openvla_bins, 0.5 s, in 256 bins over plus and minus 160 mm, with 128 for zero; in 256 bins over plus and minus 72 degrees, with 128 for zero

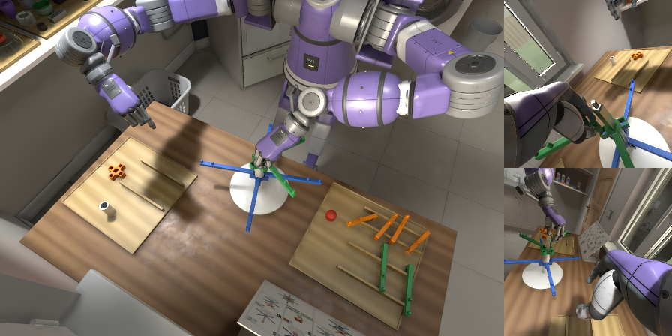R -283 -133 782, 26 45 86, 57 64 -51, 29, tips 15 16 124, 15 77 126, 7 43 74, -10 40 66. L 41 -22 812, -7 48 87, 82 -47 32, 7, tips 15 -35 124, 24 -57 125, 6 -57 125, -10 -43 56. Base. Camera 918, -1 -51 -86

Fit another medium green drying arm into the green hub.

128 128 128 128 128 128 76 128 128 128 128 128 128 128 128 128 128 128 128 127 128 130 128 128 128 0 127 128 128 128 128 128 128 129 128 128 128 128 128 128 128
